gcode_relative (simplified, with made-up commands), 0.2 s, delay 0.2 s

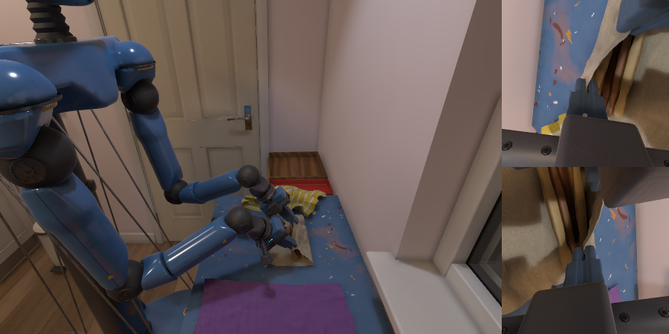R 558 3 881, 66 30 -68, 70 6 71, 2. L 573 90 901, 66 -9 -74, -75 -6 -66, 2. Base. Camera 494 -612 1504, -7 87 -48, 100 6 -5

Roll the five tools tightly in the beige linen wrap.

T1 G91 G1 X-5.2 Y0.0 Z-8.5 A0.2 B-1.1 C0.0 S2.9
T2 G91 G1 X-7.6 Y-0.6 Z-5.1 A-0.1 B-1.0 C0.4 S2.9
